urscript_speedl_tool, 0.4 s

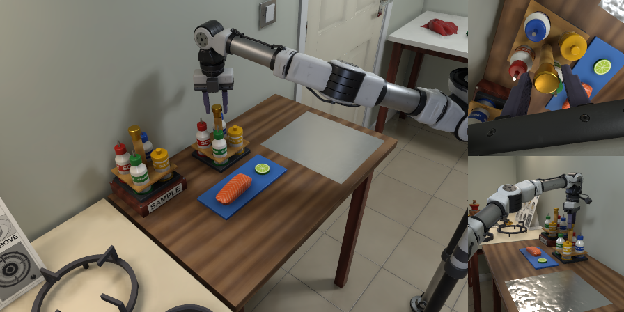R -81 559 951, 0 100 -1, 100 0 -5, 41. Base. Camera 735, -3 62 79, 100 5 0

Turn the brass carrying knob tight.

speedl(in_tool([-0.001, 0.000, 0.000, 0.01, 0.00, -1.51]), a=5)
rq_move(159)
set_base([0.000, 0.000, 0.000])
